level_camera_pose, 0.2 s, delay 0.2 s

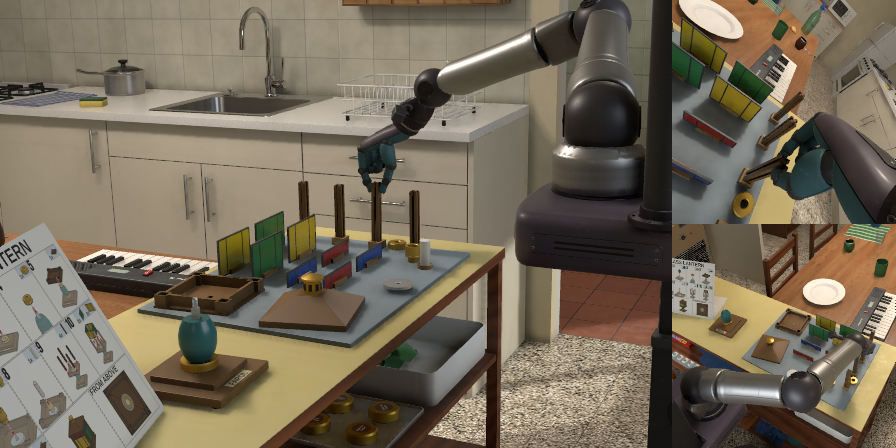R 68 461 2026, -3 100 2, -88 -4 47, 3, tips 15 33 124, 16 58 125, 6 44 69, -10 40 61, -21 40 55. Base. Camera 1460, -1 26 97, 100 3 0
R517615757497600502412496547003t500500500i500500500m500500500r500500500l500500500 B500500500

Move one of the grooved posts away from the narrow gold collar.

R508615751497600502412496547000t502514496i502488495m500500496r500501496l500501497
